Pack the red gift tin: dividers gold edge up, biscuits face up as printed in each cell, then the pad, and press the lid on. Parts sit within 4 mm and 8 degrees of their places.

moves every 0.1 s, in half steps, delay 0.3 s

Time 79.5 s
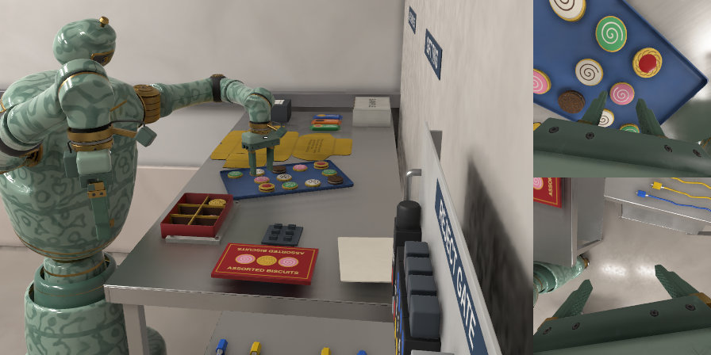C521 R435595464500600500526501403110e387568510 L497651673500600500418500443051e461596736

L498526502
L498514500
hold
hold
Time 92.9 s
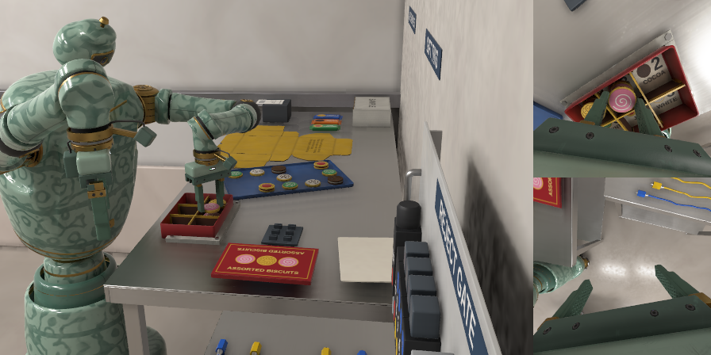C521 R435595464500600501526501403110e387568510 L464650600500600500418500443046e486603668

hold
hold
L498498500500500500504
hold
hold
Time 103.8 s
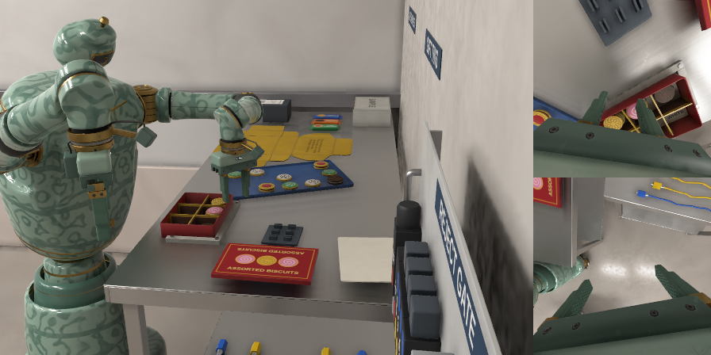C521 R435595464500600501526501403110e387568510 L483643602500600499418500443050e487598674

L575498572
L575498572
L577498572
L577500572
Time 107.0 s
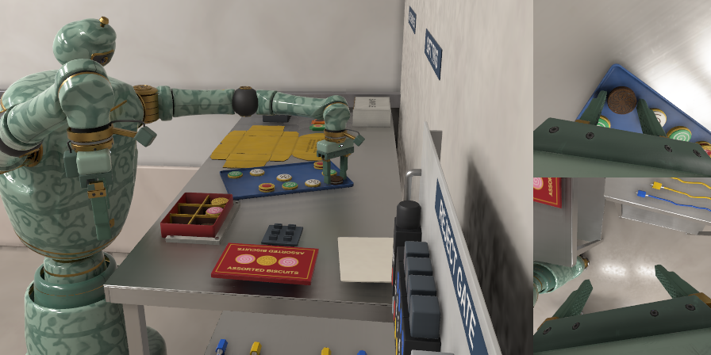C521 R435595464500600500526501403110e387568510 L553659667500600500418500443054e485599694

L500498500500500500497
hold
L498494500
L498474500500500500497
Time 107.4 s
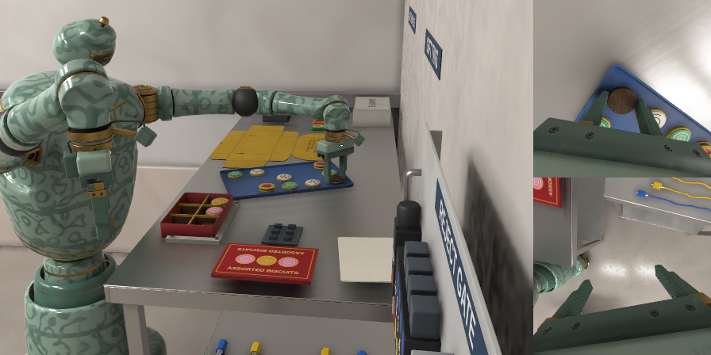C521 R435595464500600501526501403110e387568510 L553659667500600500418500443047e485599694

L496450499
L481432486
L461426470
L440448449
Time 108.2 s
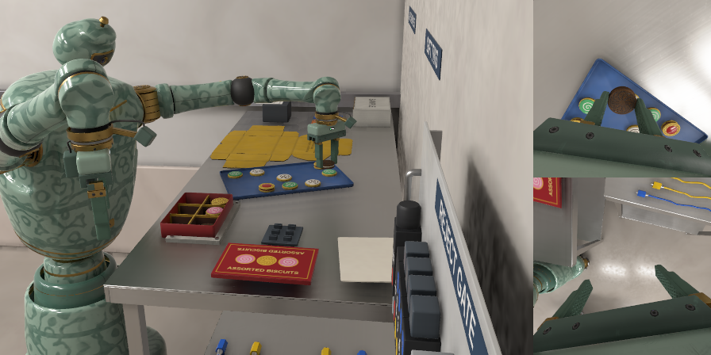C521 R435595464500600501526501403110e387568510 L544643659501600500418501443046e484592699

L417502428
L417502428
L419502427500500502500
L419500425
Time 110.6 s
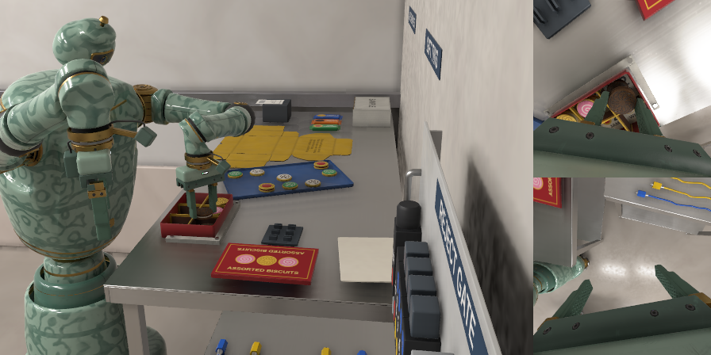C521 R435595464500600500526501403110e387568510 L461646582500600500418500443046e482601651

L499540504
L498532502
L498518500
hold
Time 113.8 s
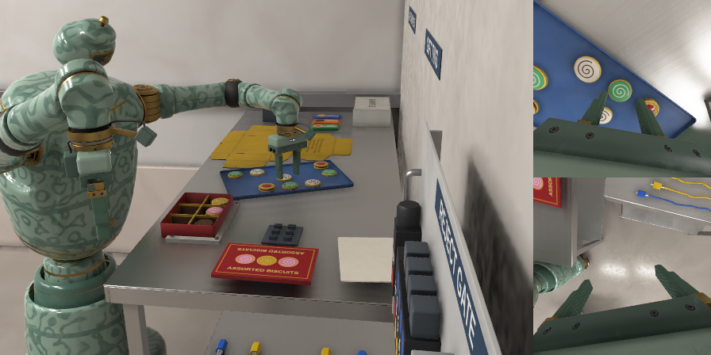C521 R435595464500600501526501403110e387568510 L517651660500600500418500443051e475597719

hold
L499512496500500500504
L501524494
L499528496
L500524500
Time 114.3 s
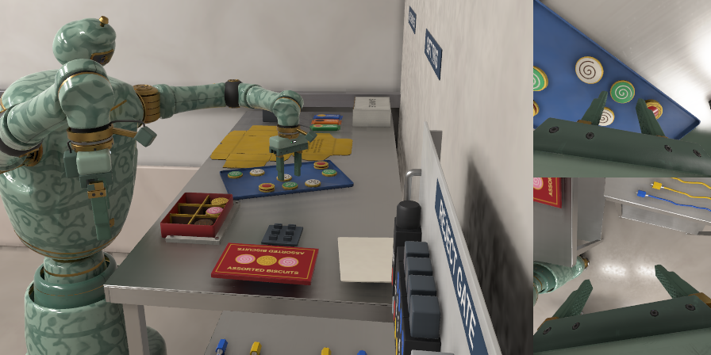C521 R435595464500600500526501403110e387568510 L518652660500600500418500443051e475598719

L498514500
hold
hold
hold
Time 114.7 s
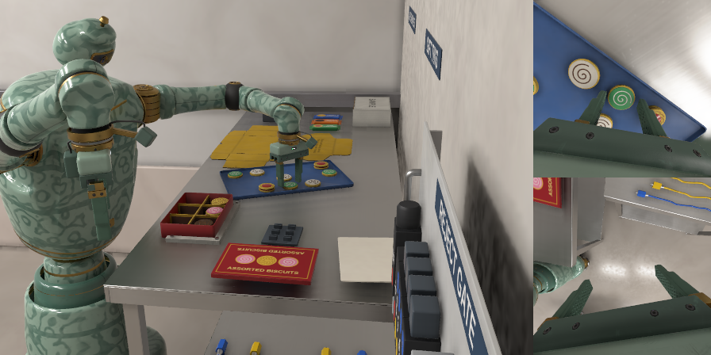C521 R435595464500600501526501403110e387568510 L518657659500600500418500443055e475600718

L500498500500500500497
hold
L500500500500500500497
hold
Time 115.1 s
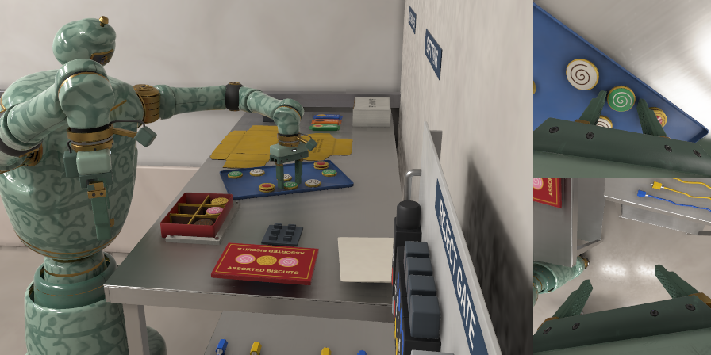C521 R435595464500600500526501403110e387568510 L518658659500600500418500443055e475600718

L498498500500500500497
L498498500
L498498502500500498497
hold
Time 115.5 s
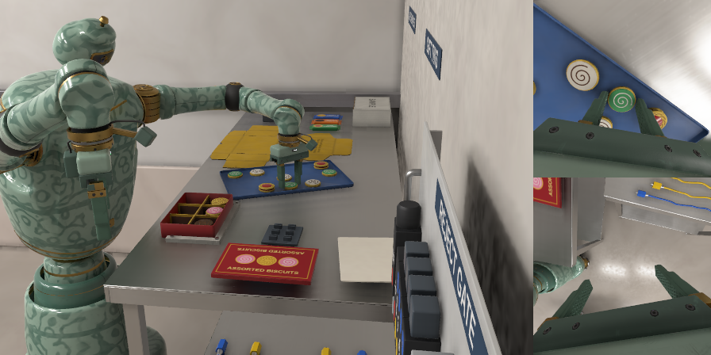C521 R435595464500600501526501403110e387568510 L518658659500600500418500443047e475600718

L500494500500500500500
L500474500
L496450499
L477432489
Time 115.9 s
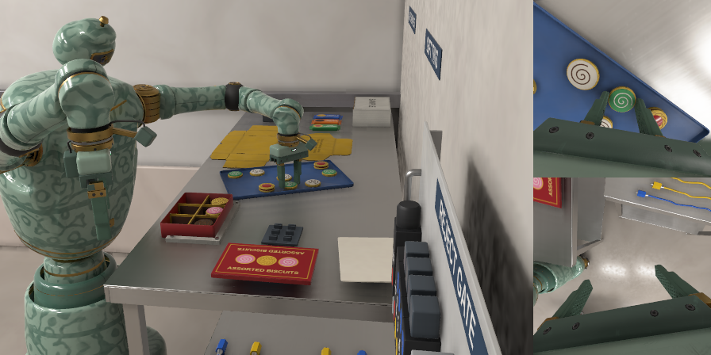C521 R435595464500600500526501403110e387568510 L518658659500600500418500443046e475600718

L456428477
L433450465
L417476454
L408494450
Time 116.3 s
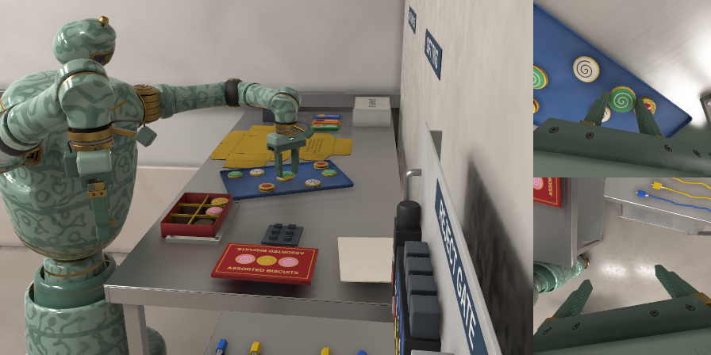C521 R435595464500600500526500403110e387568510 L515647657500600499418500443046e475597718

L405500449
L405502449502500502500
L405502449
L405502449
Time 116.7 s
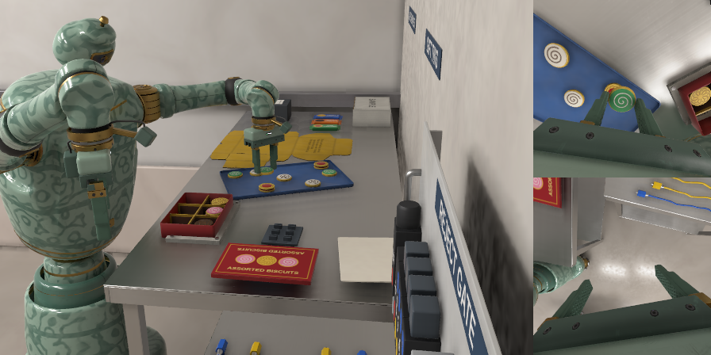C521 R435595464500600501526501403110e387568510 L498642648501600499418500443046e476595717

L405502449
L407502448
L407502448
L407508448
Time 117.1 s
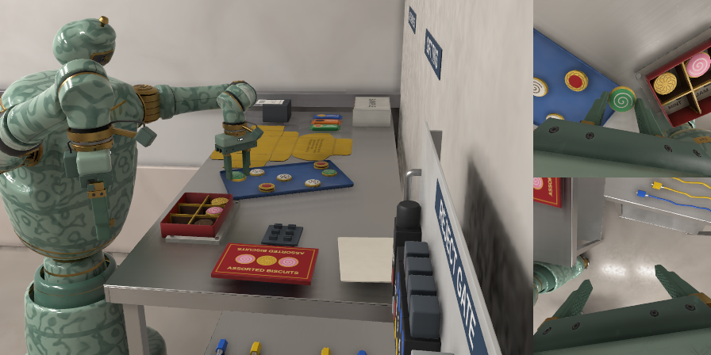C521 R435595464500600500526501403110e387568510 L478642637501600500418501443046e480597710

L412512451
L428512460
L449508472
L475506487
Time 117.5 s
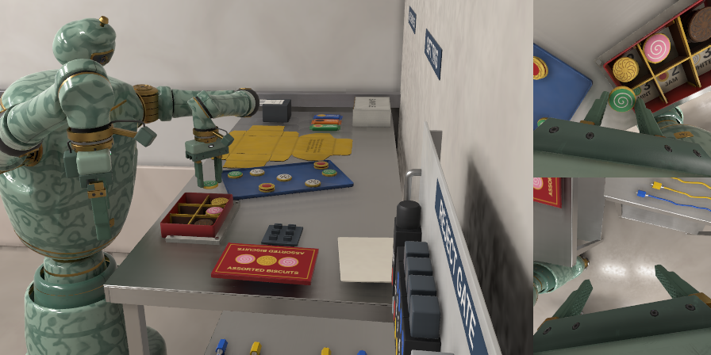C521 R435595464500600500526500403110e387568510 L459643625501600500418500443046e485600694

L491506496
L498504500
hold
hold
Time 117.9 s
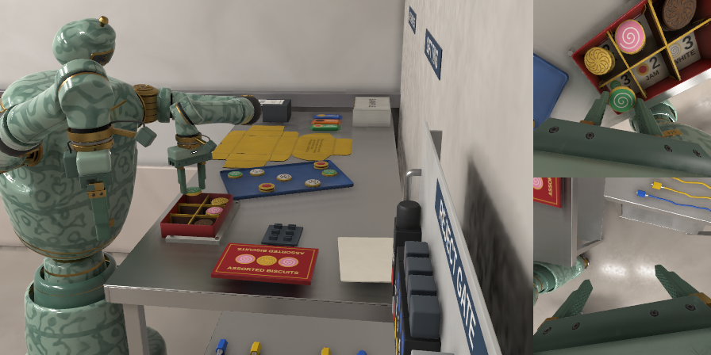C521 R435595464500600500526501403110e387568510 L450645620500600500418500443046e486603682

L498514498
L498530498
L500540498
L500542500
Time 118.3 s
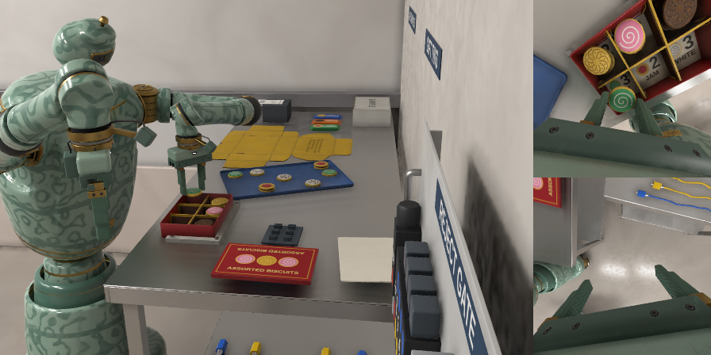C521 R435595464500600501526501403110e387568510 L450645620500600499418499443046e486603682

L500534500
L498524500
L498512500
hold
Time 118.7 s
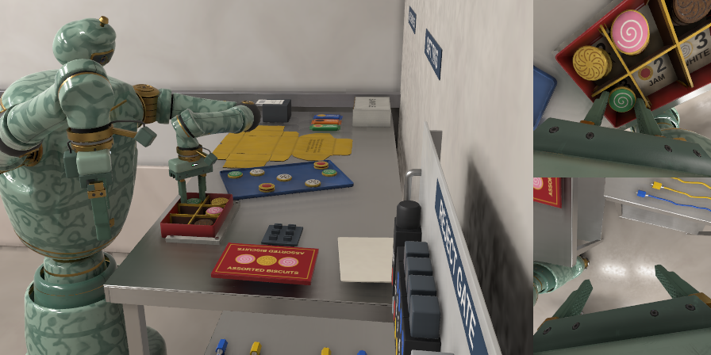C521 R435595464500600501526501403110e387568510 L450654620500600500418499443046e486608682

hold
L500498502500500500504
hold
L500494500
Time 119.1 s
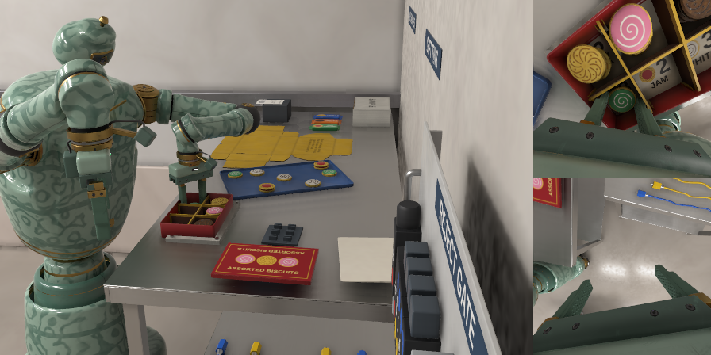C521 R435595464500600501526501403110e387568510 L449656620500600500418500443046e485610683

L498464500
L501436506
L516434529
L534452554
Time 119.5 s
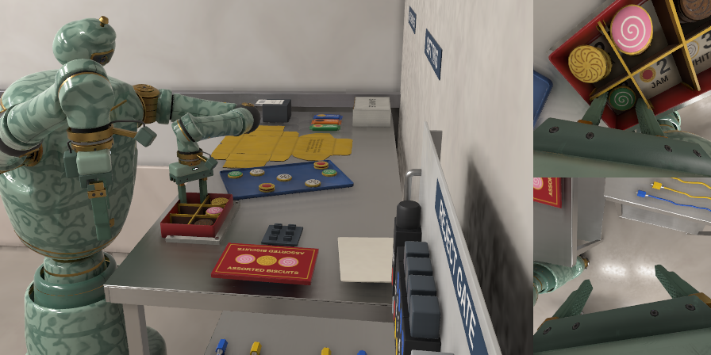C521 R435595464500600501526501403110e387568510 L450655620500600500418499443050e485609683

L548474572
L557490576
L559498577
L557500578
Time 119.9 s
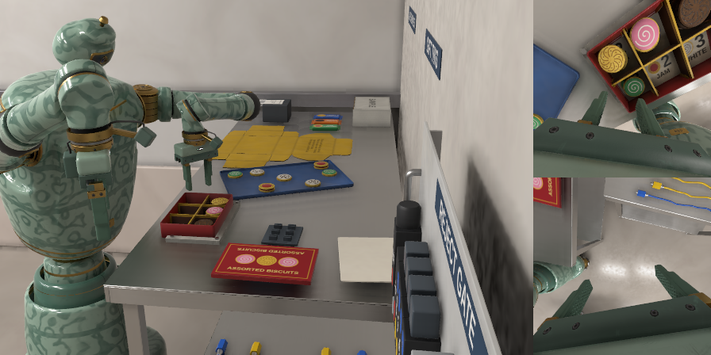C521 R435595464500600501526501403110e387568510 L455643628500600499418499443050e486602690

L550500583
L543500587
L530500592
L516500595500500500500
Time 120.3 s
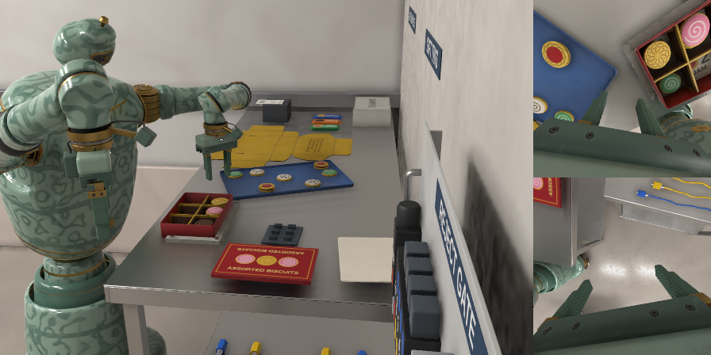C521 R435595464500600501526501403110e387568510 L468643644500600500418499443050e478598713

L502502598
L494508597
L497522591
L505532583500500500500
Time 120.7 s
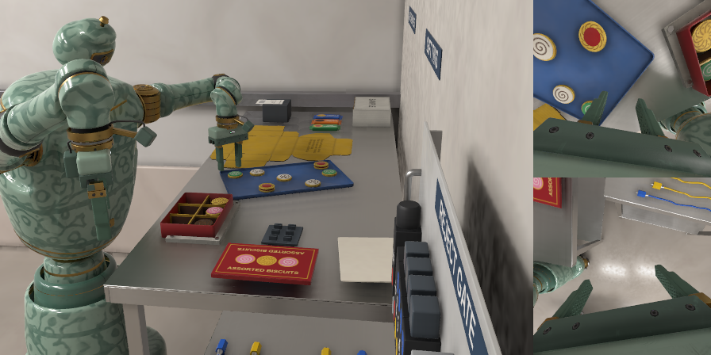C521 R435595464500600501526501403110e387568510 L474643664500600500418500443050e463595733

L511532563
L511524541
L506516519
L501510506
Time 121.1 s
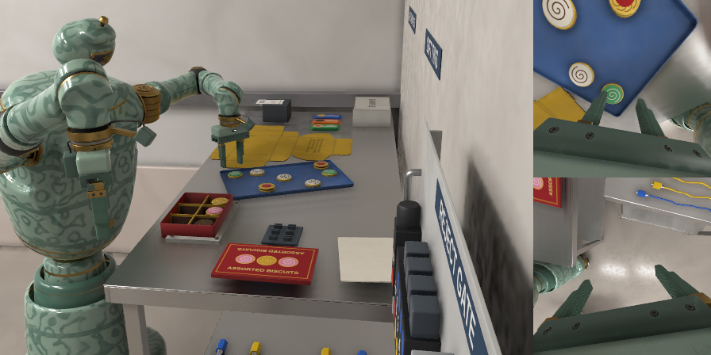C521 R435595464500600501526501403110e387568510 L474648683500600500418499443050e443592747

L500504500500498498500
hold
L498498500
hold
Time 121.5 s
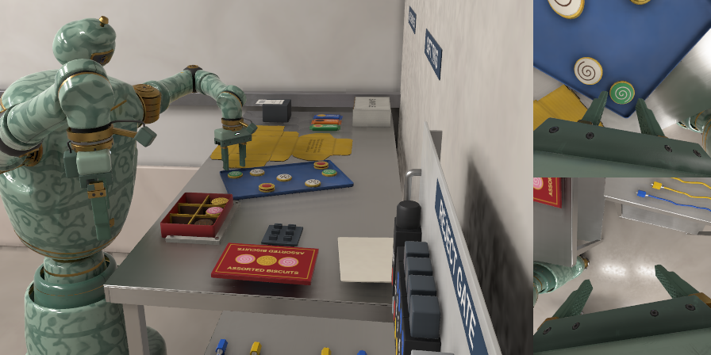C521 R435595464500600501526501403110e387568510 L475652687500600500418500443050e438590749

L500500500500500500504
L500512500
L500524500
L500528500
L500524500
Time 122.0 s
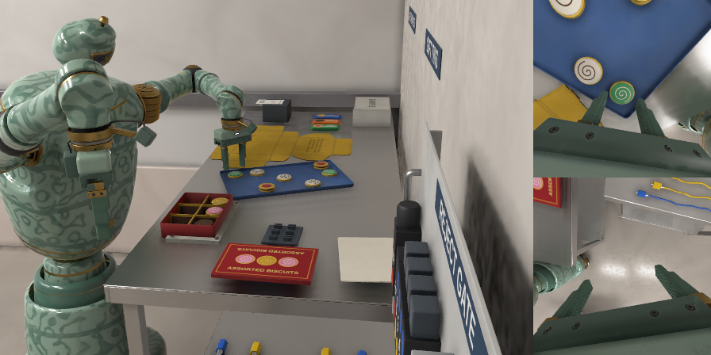C521 R435595464500600500526501403110e387568510 L475652687500600500418500443050e438590750

L498514500
hold
hold
L500500500
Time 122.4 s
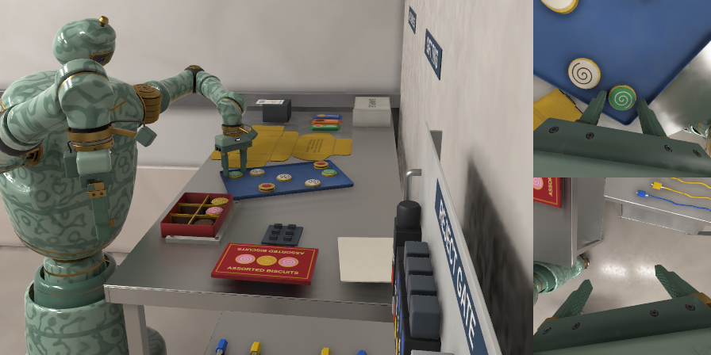C521 R435595464500600500526501403110e387568510 L475657687500600500418500443054e439591749

L500500500500500500497
hold
L498498500500500500497
hold
L500500500500500500497
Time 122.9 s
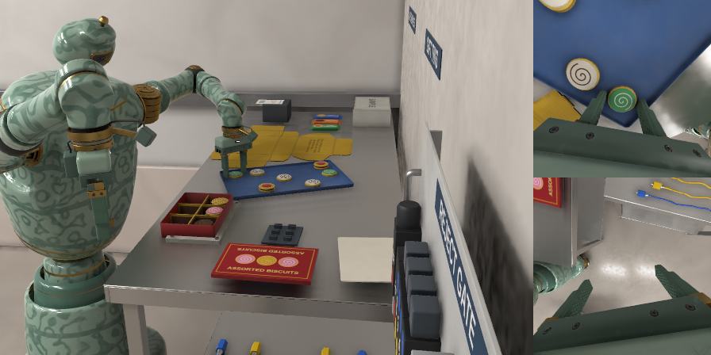C521 R435595464500600500526501403110e387568510 L475658687500600500418500443052e439591749

L500500500
L500500500500500500497
hold
L500496500
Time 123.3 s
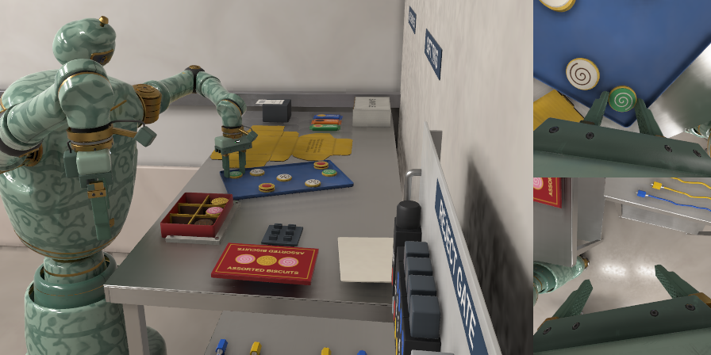C521 R435595464500600500526501403110e387568510 L475658687500600500418500443047e439591749

L500474500
L498450498
L494434481
L491432457
L493450430
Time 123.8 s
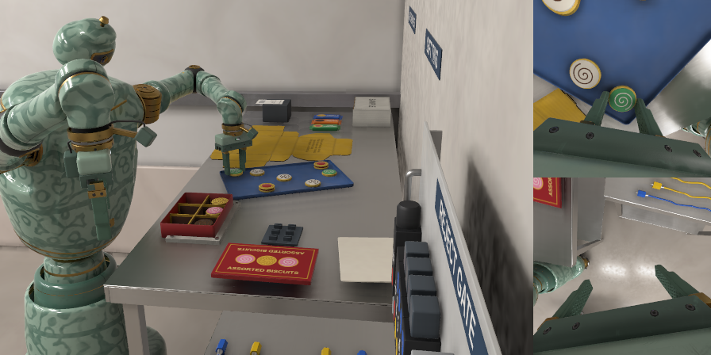C521 R435595464500600500526501403110e387568510 L475654687500600500418500443046e439591749

L497474411
L500492402
L498498402502502500500
L485500403e590518413
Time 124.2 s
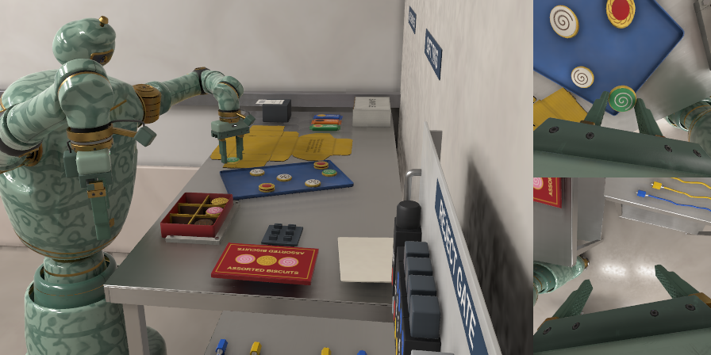C521 R435595464500600500526500403110e387568510 L474642675500600499418500443046e447592746

L474500405500500500500
L458498411
L448500417
L439500423
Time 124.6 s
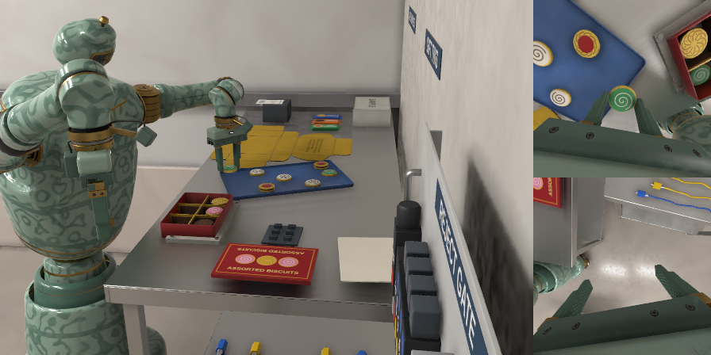C521 R435595464500600500526500403110e387568510 L472642654500600500418500443046e468597728

L435502426
L437508425
L445512426500500500500
L460510437
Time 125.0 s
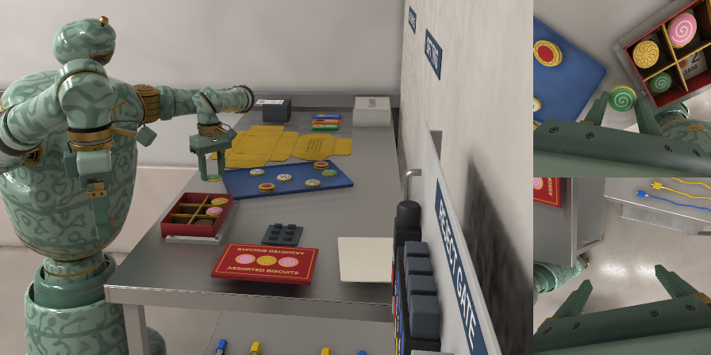C521 R435595464500600500526500403110e387568510 L461642636500600500418500443046e481600707

L476506456
L489506478
L496506493
hold
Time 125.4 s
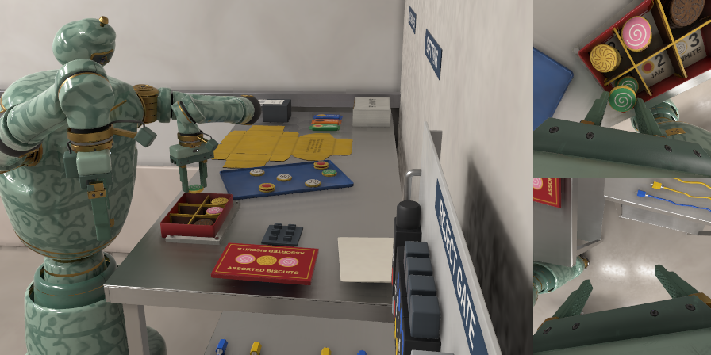C521 R435595464500600501526501403110e387568510 L450644622500600500418500443046e486603685

L500500502
hold
hold
L498522500
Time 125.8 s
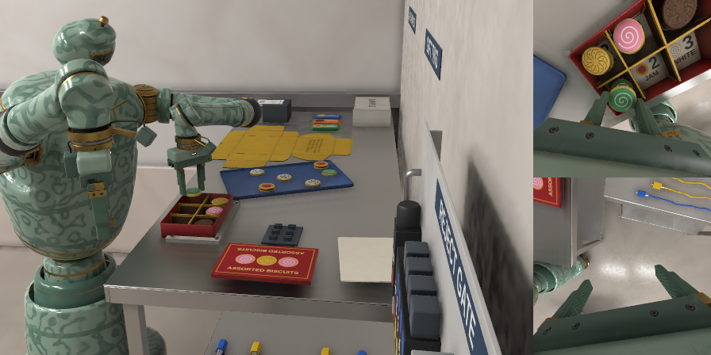C521 R435595464500600500526501403110e387568510 L449645620500600500418500443046e486604681

L500542502
L500544502
L500534500
L500518500
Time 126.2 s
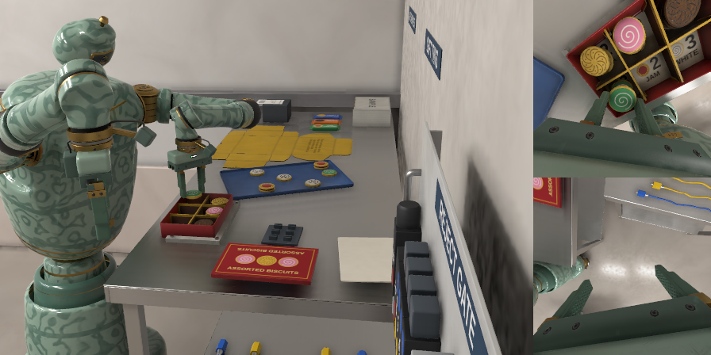C521 R435595464500600501526501403110e387568510 L449649620500600500418500443046e486605681

hold
L498500500
L498500500
L498500500500500500505
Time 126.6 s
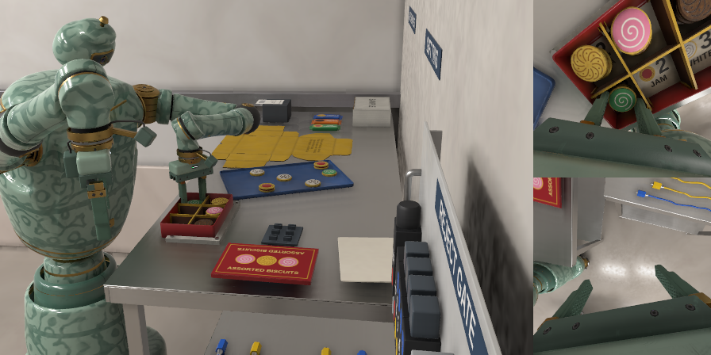C521 R435595464500600501526501403110e387568510 L450655620500600500418500443046e485610683

hold
L500494502
L500470502
L505444503
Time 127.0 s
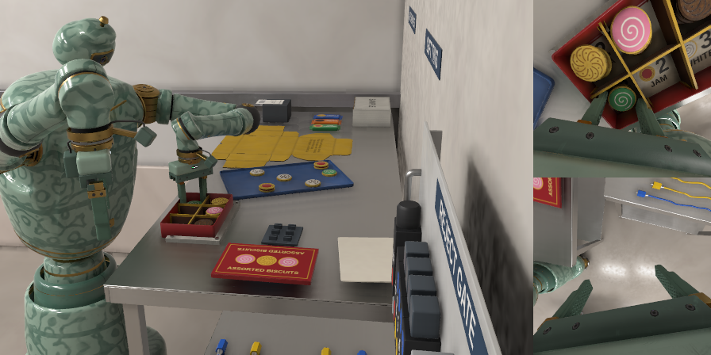C521 R435595464500600501526501403110e387568510 L449655620500600500418500443051e485610683

L529442520500496500500
L560454542500492500500
L582474556500492500500
L588490559500492500500
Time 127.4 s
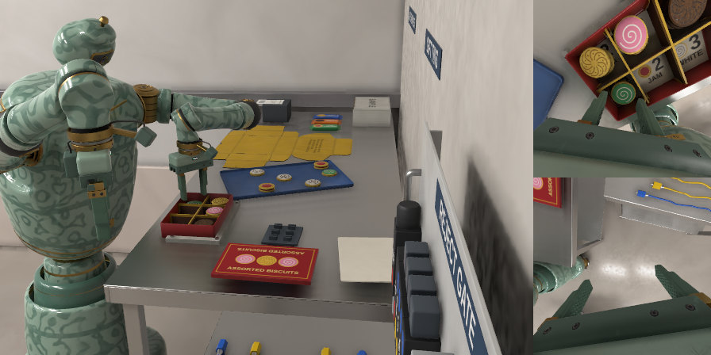C521 R435595464500600501526501403110e387568510 L451647621500600500418500443051e486606682

L590498558500492500500
L592500558500490500500
L593500560500490498500
L593500560500492498500
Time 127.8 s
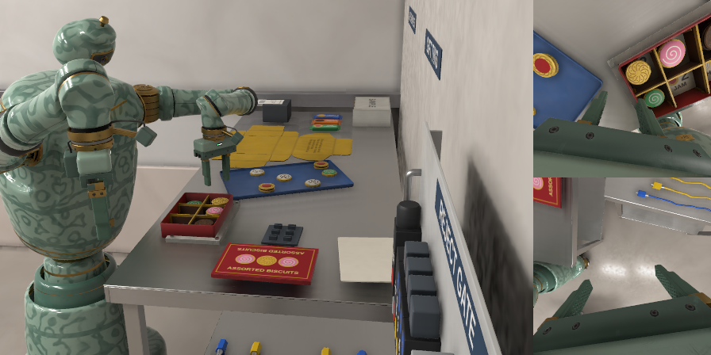C521 R435595464500600501526501403110e387568510 L468643632500600500422499438051e483600700

L592498558500492498500
L592500558500490500500
L595500560502490500500
L595500560502492498500
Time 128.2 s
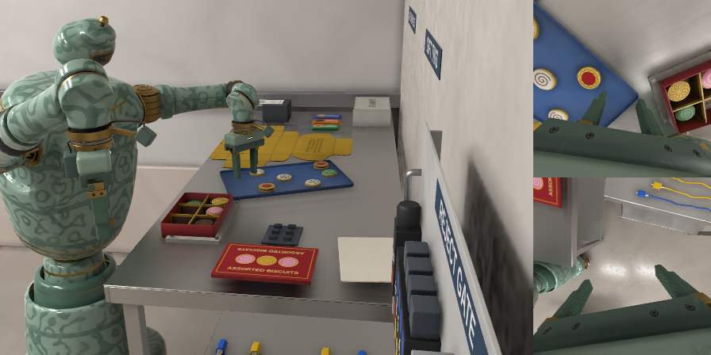C521 R435595464500600501526501403110e387568510 L488643645500600499426499433051e477598715

L592500558500492498500
L595500560500490498500
L595500560500490498500
L594500558502492498500
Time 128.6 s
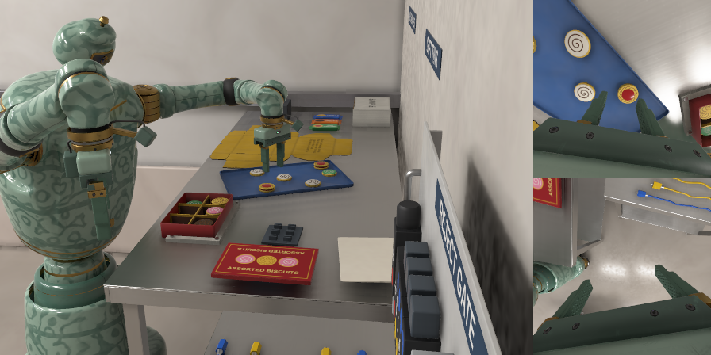C521 R435595464500600501526501403110e387568510 L508643658499600500431499428051e474596721

L594500558502492498500
L594502558502490498500
L592516556502490498500
L587530551502492498500
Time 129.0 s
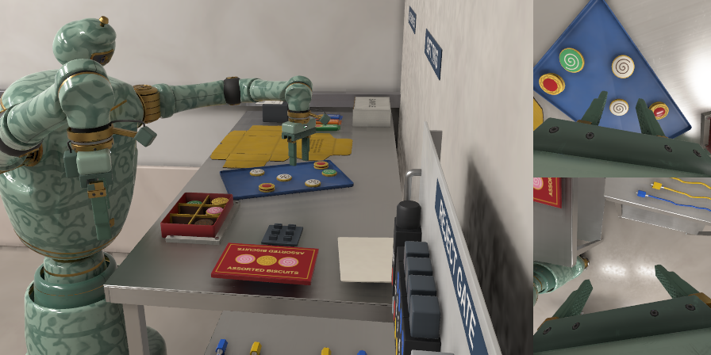C521 R435595464500600500526500403110e387568510 L528643671499600499436499423051e474596720

L568534541502494498500
L547530527502494498500
L523520511
L507510503
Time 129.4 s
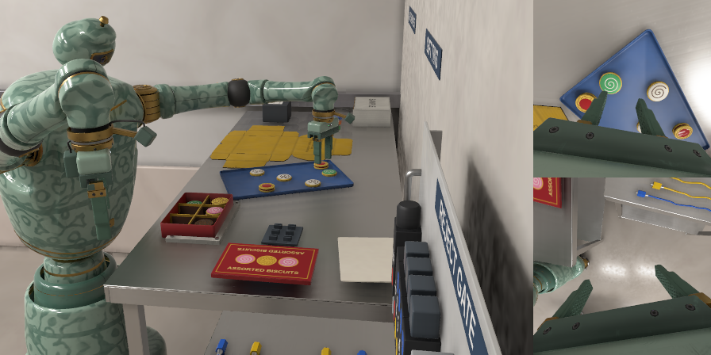C521 R435595464500600500526500403110e387568510 L547648682499600499441499419051e479596711

L500504498
L500500498
L500500498500500498500
L500498500
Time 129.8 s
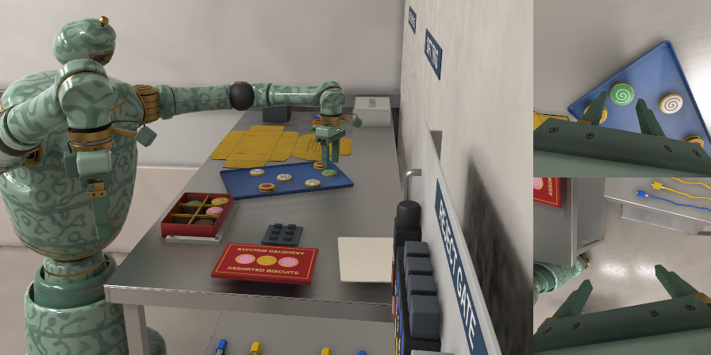C521 R435595464500600500526500403110e387568510 L551651685499600500443499418051e481597706

hold
L498500500500500500504
L496514501
L495528503
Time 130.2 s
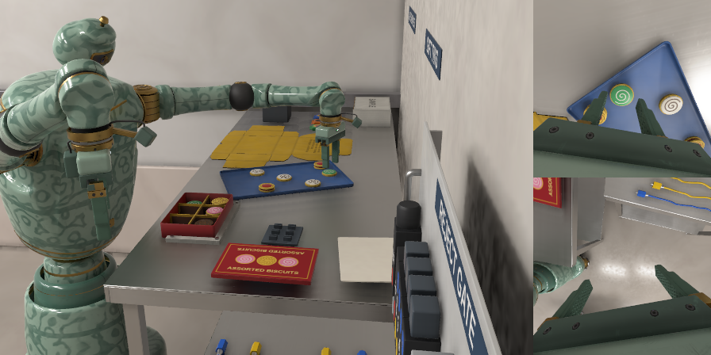C521 R435595464500600501526501403110e387568510 L551651685500600500442500418051e481597706

L495532503
L496526501
L498514498
hold
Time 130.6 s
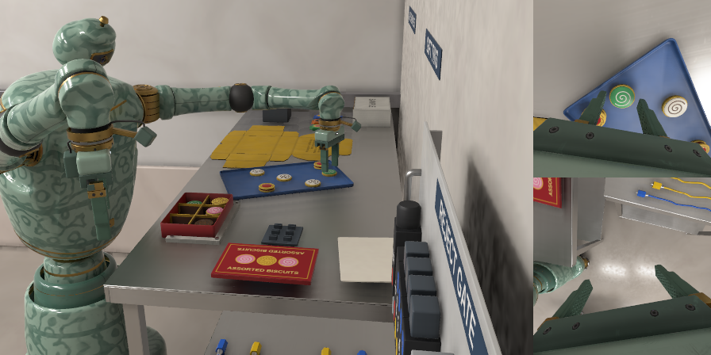C521 R435595464500600501526501403110e387568510 L550656685500600500442500418055e481599707

L498500500
hold
L500500502500500500497
L500498500
L498498500500500500497
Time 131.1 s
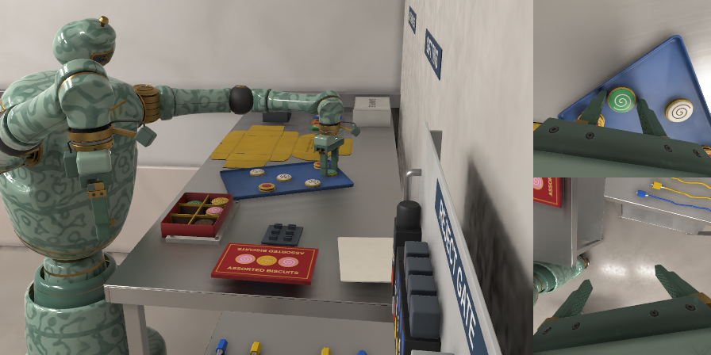C521 R435595464500600501526501403110e387568510 L550658685500600500442500418055e481600707

L498498500
L498498500500500500497
hold
L500498500500500500497
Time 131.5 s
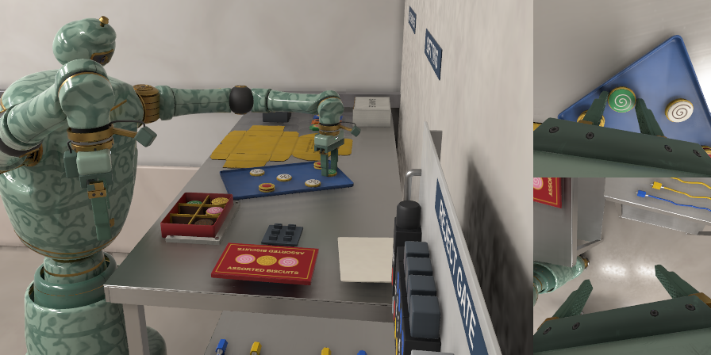C521 R435595464500600501526501403110e387568510 L550658685500600500442500418049e481600707

hold
L498496500
L498474500
L496448499
